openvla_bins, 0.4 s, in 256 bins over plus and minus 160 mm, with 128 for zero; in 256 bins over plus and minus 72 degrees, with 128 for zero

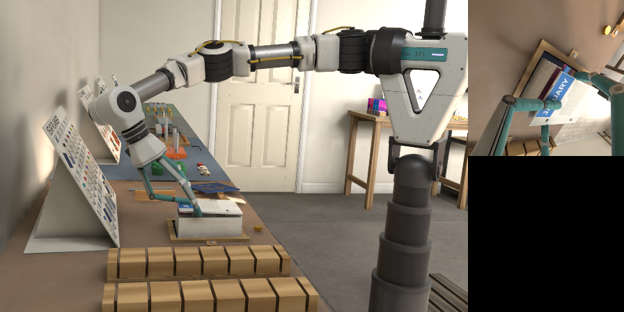R -122 130 1194, 46 84 29, 87 -50 6, 89, tips 0 24 184, 56 30 202, -57 31 202. Base. Camera 1222, 6 -98 -19

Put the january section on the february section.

128 129 129 128 128 128 108 128 128 128 128 128 128 128 128 128 128 128 128
